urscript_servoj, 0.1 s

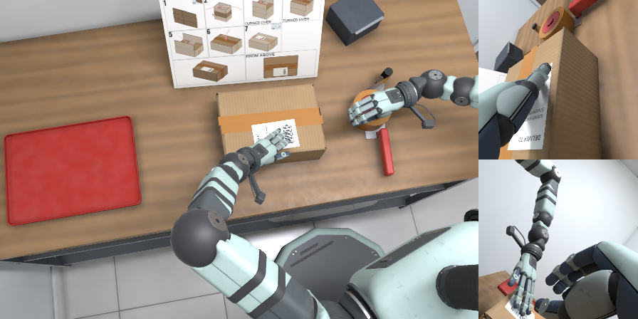R joints 82 69 62 108 -18 -45 -106, 416 -133 188, 7 78 -62, 13 61 78, 16, tips 12 25 105, 17 53 105, 3 54 105, -10 54 103. L joints 120 24 21 108 -7 -10 -84, 461 99 96, 1 0 -100, -27 96 -1, 23, tips 47 -87 62, 22 -119 84, 2 -127 88, -15 -122 82. Torso joints 781. Base. Camera 239 306 1222, 22 -13 -97, -49 -87 1
servoj([1.4381, 1.2123, 1.0821, 1.8837, -0.3196, -0.7835, -1.8511]) # right
rq_move(204) # right
set_thumb([0.012, 0.025, 0.105]) # right
set_index([0.017, 0.053, 0.105]) # right
set_middle([0.003, 0.054, 0.105]) # right
set_ring([-0.010, 0.054, 0.103]) # right
servoj([2.0995, 0.4244, 0.3654, 1.8892, -0.1264, -0.1694, -1.4698]) # left
rq_move(183) # left
set_thumb([0.047, -0.087, 0.062]) # left
set_index([0.022, -0.119, 0.084]) # left
set_middle([0.002, -0.127, 0.088]) # left
set_ring([-0.015, -0.122, 0.082]) # left
set_torso([0.781])
set_base([0.000, 0.000, 0.0000])

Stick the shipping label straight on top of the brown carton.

servoj([1.4650, 1.3411, 1.0479, 2.0308, -0.2955, -0.6367, -1.9339]) # right
set_thumb([0.012, 0.024, 0.105]) # right
servoj([2.0799, 0.4089, 0.3645, 1.8716, -0.1179, -0.1717, -1.4676]) # left
rq_move(191) # left
set_thumb([0.047, -0.088, 0.062]) # left
set_index([0.022, -0.120, 0.082]) # left
set_middle([0.005, -0.122, 0.093]) # left
set_ring([-0.015, -0.123, 0.081]) # left
set_base([0.000, 0.000, -0.0003])
